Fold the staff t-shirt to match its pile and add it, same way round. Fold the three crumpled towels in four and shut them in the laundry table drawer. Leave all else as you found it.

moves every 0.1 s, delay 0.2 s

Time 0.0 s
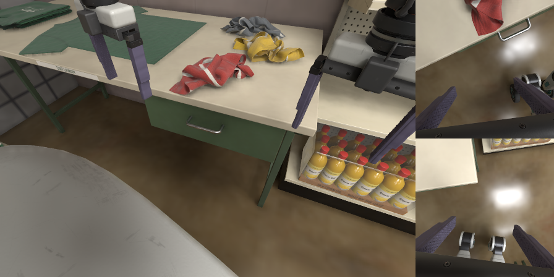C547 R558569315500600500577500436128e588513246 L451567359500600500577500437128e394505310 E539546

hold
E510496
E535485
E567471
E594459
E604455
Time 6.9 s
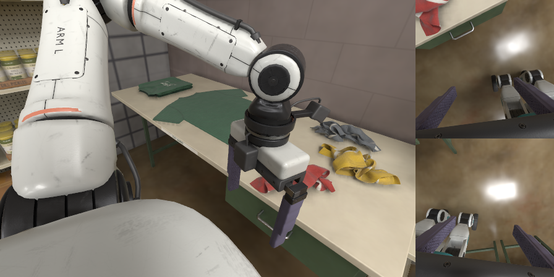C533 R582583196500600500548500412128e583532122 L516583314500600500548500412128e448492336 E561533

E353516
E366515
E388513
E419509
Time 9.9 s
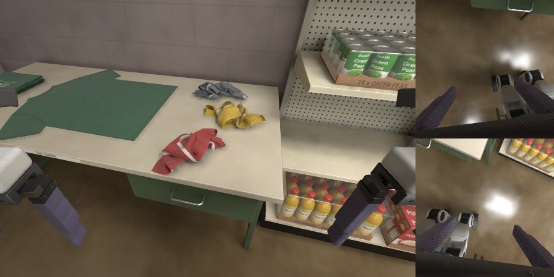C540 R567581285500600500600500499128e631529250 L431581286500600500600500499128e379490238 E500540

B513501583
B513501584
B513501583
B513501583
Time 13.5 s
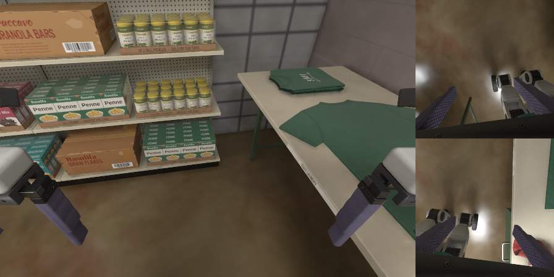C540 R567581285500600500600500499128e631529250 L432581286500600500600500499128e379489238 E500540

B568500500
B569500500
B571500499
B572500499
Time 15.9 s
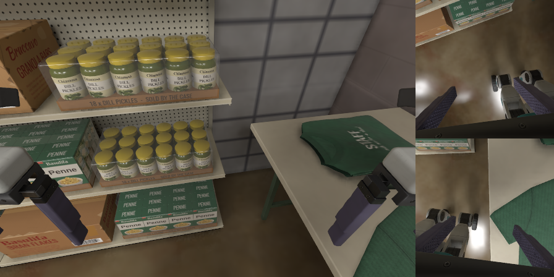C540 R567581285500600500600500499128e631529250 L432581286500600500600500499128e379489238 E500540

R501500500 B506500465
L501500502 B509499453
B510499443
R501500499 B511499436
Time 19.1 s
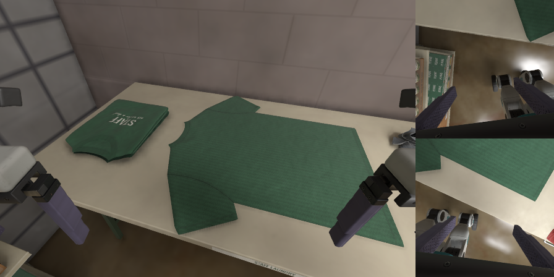C540 R567581284500600500600500499128e631529249 L432581287500600500600500499128e379489239 E500540

B490501441
B491500450
B493500460
B495500471
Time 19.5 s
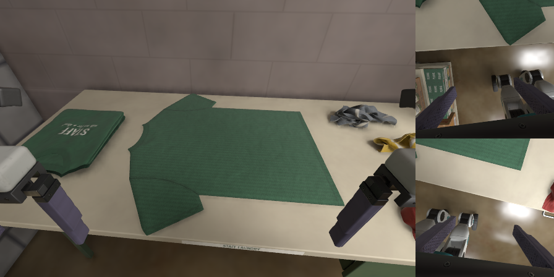C540 R567581284500600500600500499128e631529249 L432581287500600500600500499128e380489239 E500540

R499500501 L499500500 B497500482
B497500492
B490500499
B476500501
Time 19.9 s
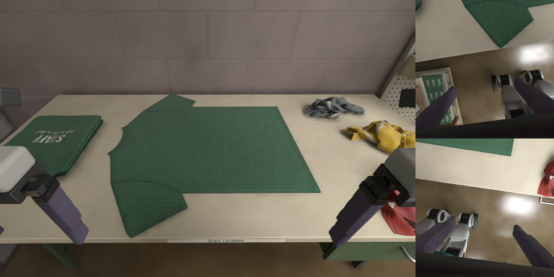C540 R567581285500600500600500499128e631529249 L432581286500600500600500499128e379489238 E500540

B461500501
B452500500
B452500500
R500500501 L500500500 B459500500
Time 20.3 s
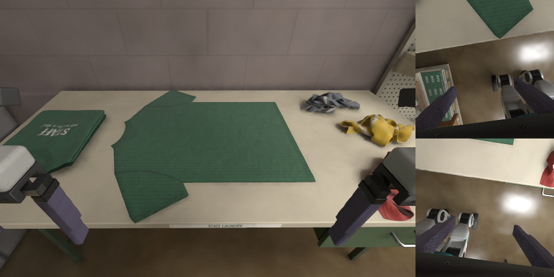C540 R567581285500600500600500499128e631529250 L432581287500600500600500499128e379489238 E500540

B473500500
hold
hold
R500502506500500500460 L501502505500500500460 B500500500
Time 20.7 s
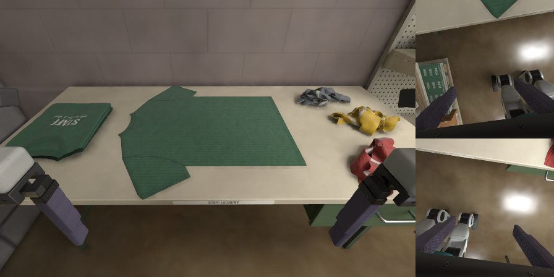C540 R567581285500600500600500499128e631529251 L432581287500600501600500499128e379490240 E500540

R501506521503500500460 L505506514503500500460
R502510538506500500460 L510510524506500500460
R503514550507500500500 L512513532507500500500e512496524
R502514553508500500460 L512514535508500500460e507504525
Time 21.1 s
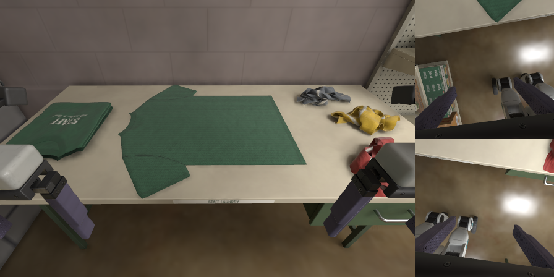C540 R567583294500600504600500499115e630530253 L434583293500600505600500499111e382488244 E500540

R502512550509500500460 L511512532508500499460e505508526
R502512550509500500470 L512512531508500499474e503511526
R502513551508500500500 L512513533508500500500e502515526
R502513551508500500500 L512513533508500500500e501518526
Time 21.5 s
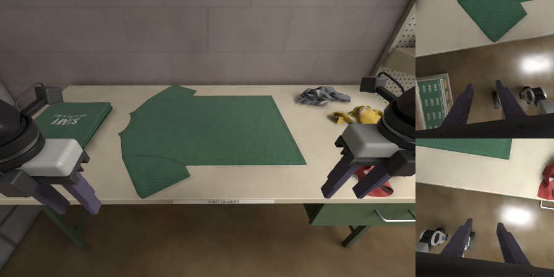C540 R569589316500599515600500499045e627532260 L439589307500599516600500499045e385490255 E500540

R502513551509500500500 L512512533508499499500e503516524
R502512550509499500500 L512512532508499499500e505515523
R502513550509500500500 L512513532508500500500e507515522
R502513549509500500500 L511513531508500500500e510511520
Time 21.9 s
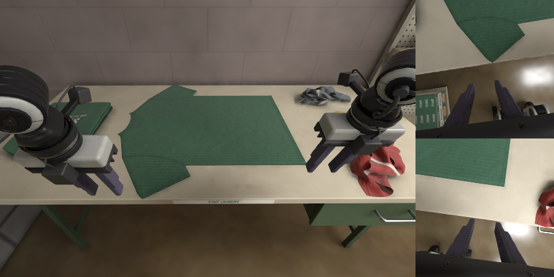C540 R570595338500596526600500500045e622534267 L445595321500596527600500500045e388497266 E500540

R502517538508500500500 L507516524508500500500
R502520525507500500500 L504520516507500500500
R501522519507500500500 L503522511506500499500
R501522519507500501500 L503522511506500499500
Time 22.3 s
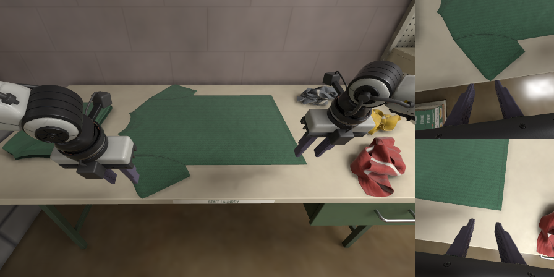C540 R571602355500593536600500500045e618538273 L448602332500593537600501500045e392501274 E500540

R501522520506500501500 L503523512506500500500
R502522519506500500500 L504522512506500500500
R501522519506500500500 L503522511506500500500
R501521517506500500500 L502521510506500500500
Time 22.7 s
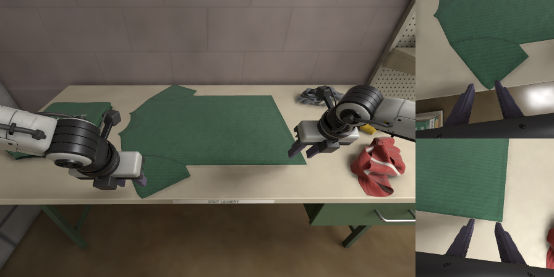C540 R571612363500589545600500500045e617543274 L450612337500589545600500500045e395507280 E500540

R501512511 L502513507
hold
R500499500
hold
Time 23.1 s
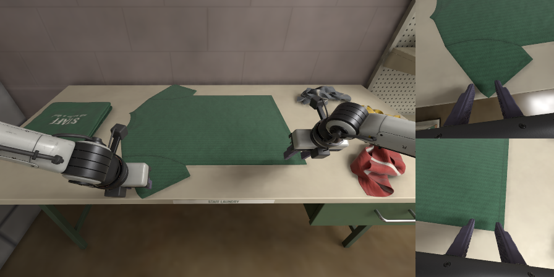C540 R571618368500587549600500500045e615546275 L451618340500587550600500500045e397512284 E500540

L499497498
L499482489497500500500
L499466480494500500500
L500458476493500500500
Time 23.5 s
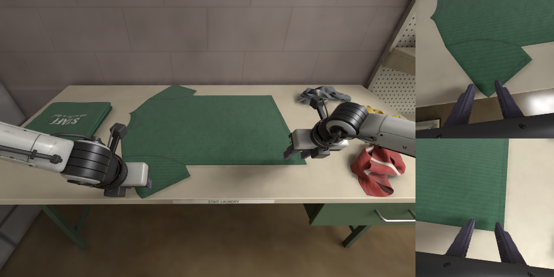C540 R572618368500587549600500500045e615546275 L451614338500588548600500500045e396509282 E500540

L500458475492501500500e490475475
L499458475492500501500e485486476
L499461477492500501500e484495480
L500476485
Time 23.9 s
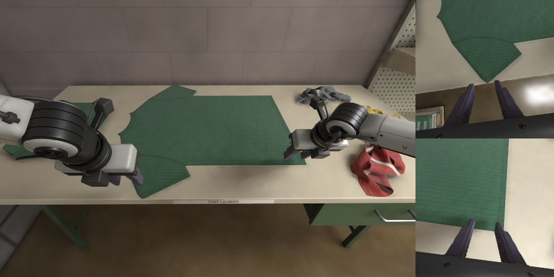C540 R572618368500587549600500500045e615546275 L450596327500592539600500500045e391499271 E500540

L500492495498500500500
hold
hold
hold
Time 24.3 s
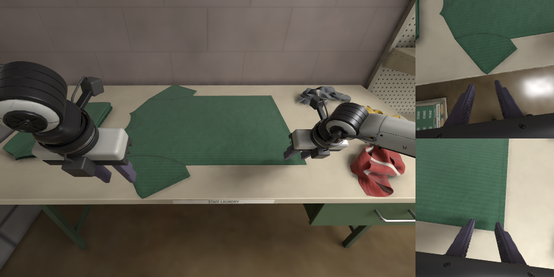C540 R572618368500587549600500500045e615546275 L450590323500594535600500499045e388498268 E500540

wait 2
L497500500500499500500
L493499501500497500500
L488499502501495500500
L482499502502493500500e494497490
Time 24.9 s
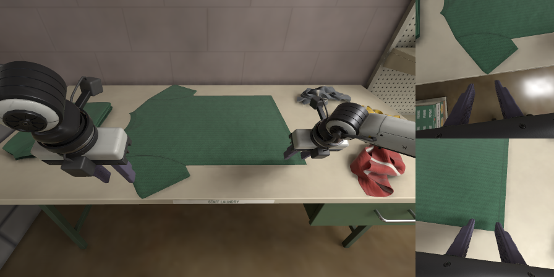C540 R572618368500587549600500500045e615546275 L449589324499594534600500502045e388498267 E500540

L477498502502491500500e493495487
L473497501502489499500e492496485
L470498500502487499500e490497483
L467498499502486499500e489498481
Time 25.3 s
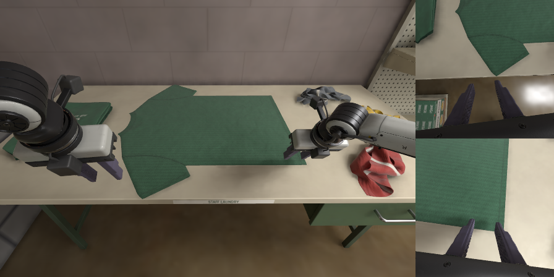C540 R571618368500587549600500500045e615546275 L441589325496593537599500513045e385497264 E500540

L464499498503484498500e488500478
L463500496503482497500e487501476
L463501493503481496500e487503475
L464503490503480496500e486505474
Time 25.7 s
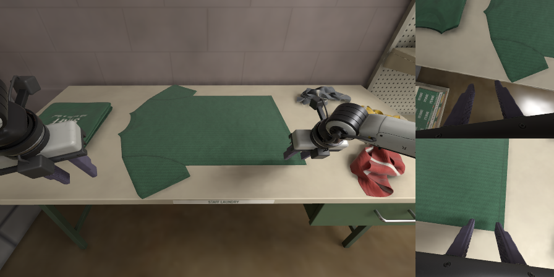C540 R572618368500587549600500500045e615546275 L423588324490592539592494538045e378497252 E500540

L466505488503480494500e487508474
L470508486502480493500e486510473
L475512484502480491500e487514475
L480515483502479490500e487517476
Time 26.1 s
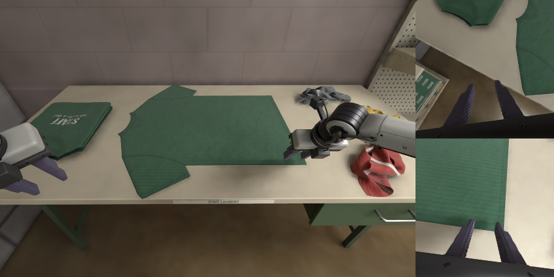C540 R572618368500587549600500500045e615546275 L409591319487591539576484563045e372501240 E500540

L487517483501480489500e488521479
L495520483501481488500e488524480
L501522485500484488500e489528484
L505520490500490490500e489533487
